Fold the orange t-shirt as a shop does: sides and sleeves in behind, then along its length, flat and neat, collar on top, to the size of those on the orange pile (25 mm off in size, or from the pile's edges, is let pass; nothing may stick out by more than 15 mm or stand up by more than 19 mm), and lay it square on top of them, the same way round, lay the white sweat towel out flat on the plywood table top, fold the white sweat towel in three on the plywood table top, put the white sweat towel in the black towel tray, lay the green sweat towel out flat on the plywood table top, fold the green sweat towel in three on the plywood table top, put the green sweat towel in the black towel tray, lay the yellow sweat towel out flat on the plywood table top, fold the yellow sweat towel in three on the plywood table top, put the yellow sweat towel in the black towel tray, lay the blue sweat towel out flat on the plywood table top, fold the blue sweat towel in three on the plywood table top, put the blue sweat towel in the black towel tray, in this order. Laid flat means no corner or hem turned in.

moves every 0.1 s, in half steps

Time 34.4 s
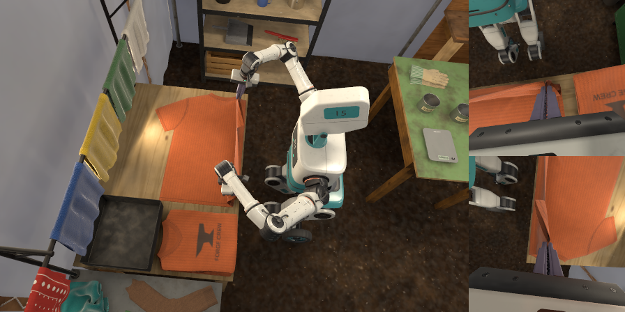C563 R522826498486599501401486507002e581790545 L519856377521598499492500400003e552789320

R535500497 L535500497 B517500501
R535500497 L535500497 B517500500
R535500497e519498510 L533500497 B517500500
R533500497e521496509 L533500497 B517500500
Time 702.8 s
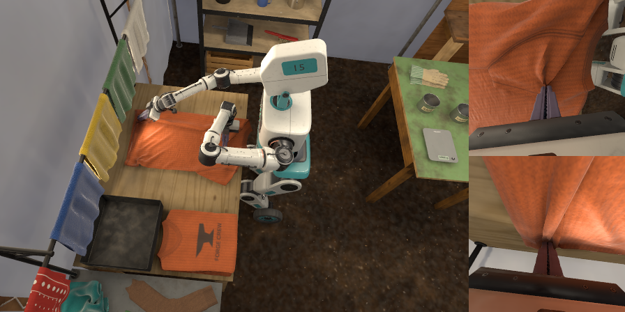C563 R387872489430571505492499400002e500818521 L507873452498598479600501496003e490789395

hold
hold
R500500500
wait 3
R500502500500500500518 L498500501500500500519
hold
L500500500
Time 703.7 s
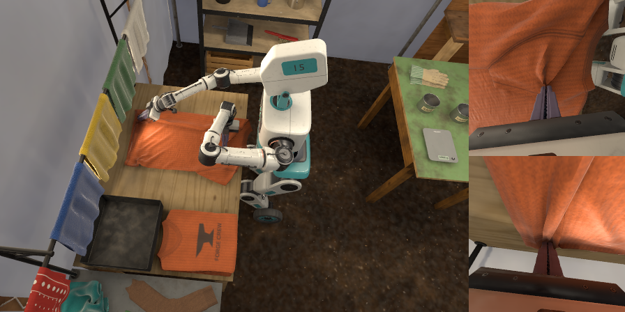C563 R387872489430571505492500400006e500818521 L506873452498598479600501496003e490789395

hold
hold
hold
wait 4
R504496499499500498500 L499488498502500499500
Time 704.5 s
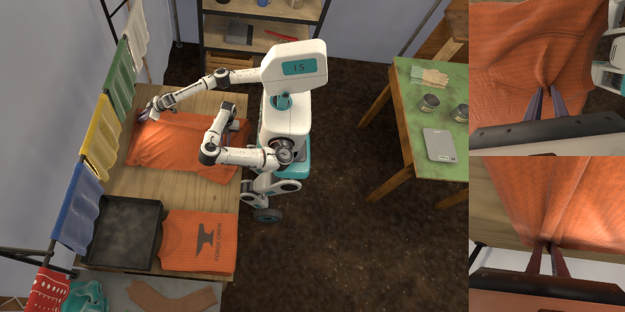C563 R387872489430571505492499400020e500818521 L507873452498598479600501496022e490789395

R510492498501500497500 L499474498504498499503
R514482498501502497500 L497466499504498500500
R518474497501502497503 L499462498506500500500
R520468496500500496500 L498460494506500500500
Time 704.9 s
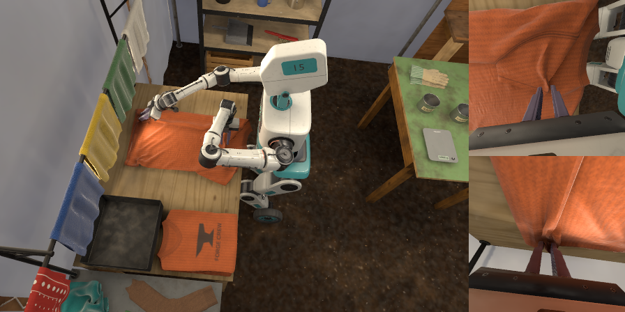C563 R390868489432573506491500400020e500817524 L506865451498599483600501496025e490786391

R522466495499500492505 L497458493506500500504
R525464497499500492500 L499458492508500499500
R528464495499500492500 L498460490508500499500
R527464493499500492500 L497462488506500498500
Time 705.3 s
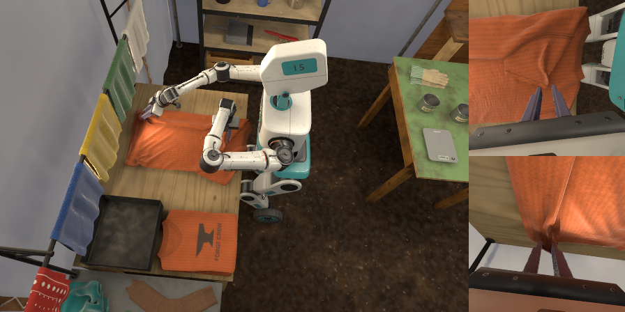C563 R396860488436577505492500400025e500813528 L506856449499599489600501496026e492782384

R528468495499500492503 L497466488506500498500
R525472497500500494500 L499472487506500500503
R520476496500500494500 L500478489504500500500
R512486497 L500488494502500499500
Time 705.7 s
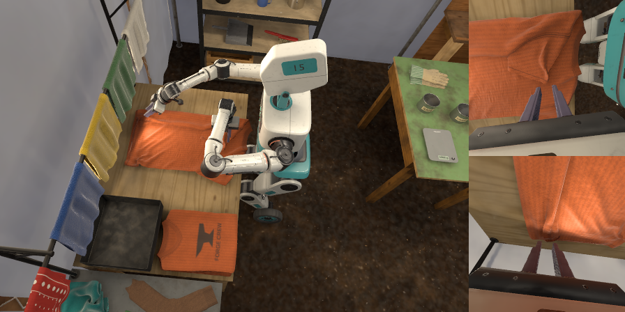C563 R401854487439579505492500400028e500810530 L506850447499600493600500496029e494780378

hold
hold
hold
R502500499 L499500498
R513496499499502498500 L492494490501506502500
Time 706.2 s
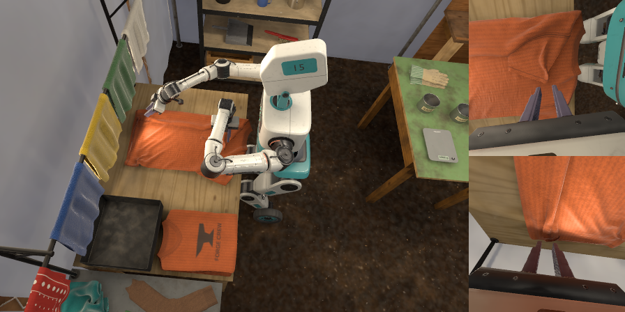C563 R401854487440580505492500400028e500810530 L505850447500600493600500496029e494780377

R523492497498502494500 L484486483501512504500
R528488495497504493500 L479482476500516504500
R532486494497504493500e500484511 L476482473500516504500
R535486495497504493500e501486513 L474482474501518504500
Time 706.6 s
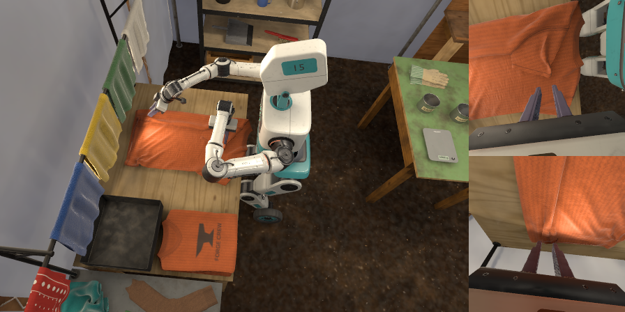C563 R407851486443582505489498401028e500808533 L501847442496600494599503486029e496780371

R536486494496504491500 L472482473502518506500
R539488491496506489500 L469482472500520506500
R542488487496506491500 L467484472500522506500
R544488486496506491500 L465484471500522506500
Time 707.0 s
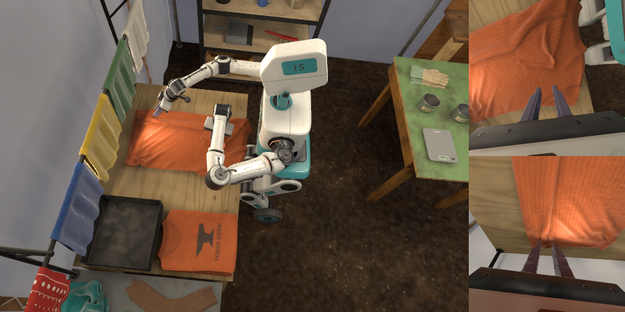C563 R416848484449586505485496401028e500807534 L495843436491600496595507471029e500780364

R544488486496506489500 L462484470500522506500
R545490484495506487500 L460486471500524506500
R548492481495506487500 L459488473500524506500
R550494480497506488500 L455492475500526506500
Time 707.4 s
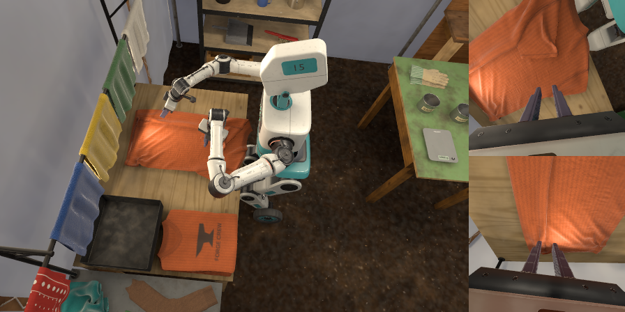C563 R426846481457590503480494402028e500807534 L486840430486599499588512455029e503782356

R552496479497508486500 L452494476499526509500
R553498476493512483500 L450498477497526510500e514500481
R556500473493516481500e496494484 L447500480496524512500e510500487
R556502467492518480500 L445502481494524513500
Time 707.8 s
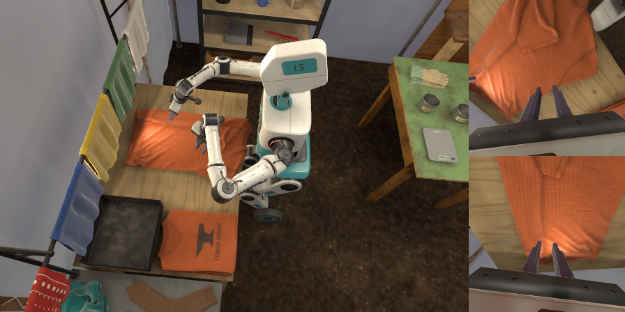C563 R438846475467595503471493405028e500806532 L475839425479598501577517438029e506783352

R556502462492518480500e493490473 L442504480493524514500
R556504458491520478500e495480476 L439506482491524515500
R557502453491520478500e495470478 L436508485491524515500
R557504449491520478500e495468476 L434510486493526514500
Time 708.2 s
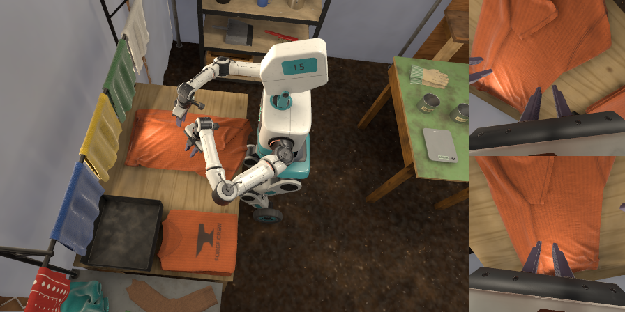C563 R450846466483599500456493410028e499803527 L462840421470595500562519424029e506785351

R556504445494520479500e497478471 L433512484493526516500
R557504443493520477500e498482468 L432512486493524516500e504506494
R557504443491520478500e499488470 L431510489493524516500e499512498
R553506444492520480500e499504470 L431512494493524514500
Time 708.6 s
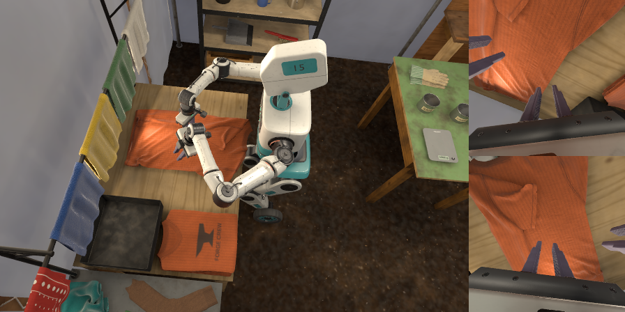C563 R462847454499600496442496419028e498798520 L447843418460592502544521413029e507788350

R552508442492520480500e498514468 L433514495493524514500
R552508442490518480500e501516476 L434514497491522515500
R550508443488516481500 L435514498491520515500
R548510444486514482500 L435512500491518515500
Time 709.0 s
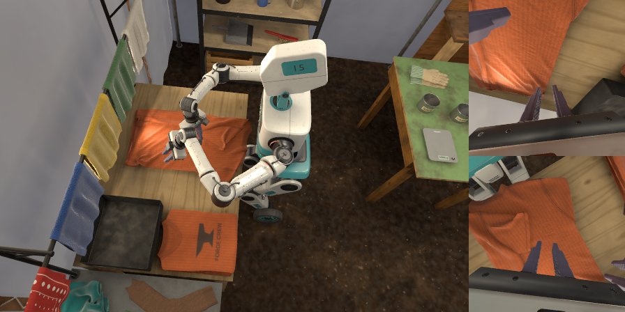C563 R474849442513599488431500428028e498802514 L432846417452587503527518406029e505791352

R547516445485514484503 L437516499491516515503
R546518443485512484500 L437520499490514513500
R544518443488512486500 L438520501490514513500
R541520442488512486500 L440520501492512512500
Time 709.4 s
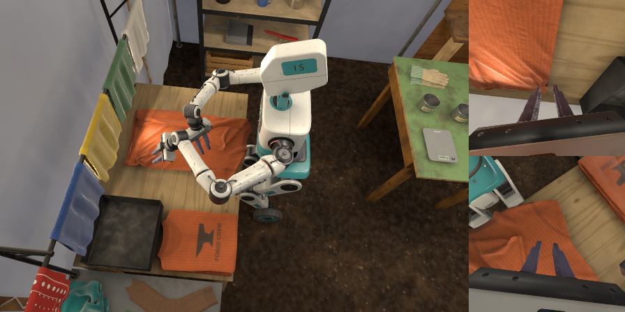C563 R484852430522595477424502435031e499808511 L418850417444583503514513402032e502793356

R540522445488512486500 L442520502492512512500
R537524446488512487500 L444520501492512512500
R535524447488510487500 L447520502492512512500
R534524450488510487500 L449520501494512511500
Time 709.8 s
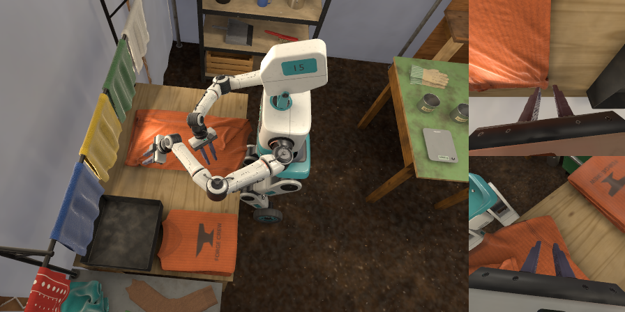C563 R492857418529590467419505441031e501816507 L406854418438578503505508400032e499797360

R532522450489510489500 L451520502493512509500
R529522454490508491500 L453518502493510509500
R526520457492508490500 L456518503493510509500
R525520460492508490500 L458518504495508509500
